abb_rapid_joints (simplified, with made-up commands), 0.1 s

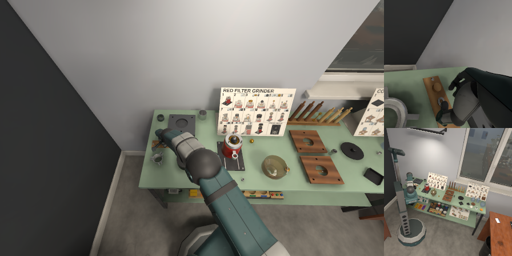R joints -80 76 59 9 0, 172 723 23, 0 0 -100, 17 98 0, 18, tips 17 24 107, 17 71 107, 6 43 75. Torso joints 719. Base. Head 49 54. Camera -13 229 861, 38 44 -81, 76 -65 0
MoveAbsJ [-80.0,75.5,58.6,9.0,-0.1], v10, fine, tool0;
g_MoveTo 18.4;
Set_thumb [16.9,23.6,106.6];
Set_index [17.1,70.8,107.2];
Set_middle [6.4,43.2,74.7];
Set_torso [719.2];
Set_base [0.0,0.0,0.0];
Set_head [49.4,54.4];

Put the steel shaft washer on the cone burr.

MoveAbsJ [-80.0,75.6,58.7,8.8,-0.1], v10, fine, tool0;
g_MoveTo 18.1;
Set_thumb [16.7,24.2,105.8];
Set_index [17.1,69.4,107.7];
Set_middle [6.4,43.2,74.8];
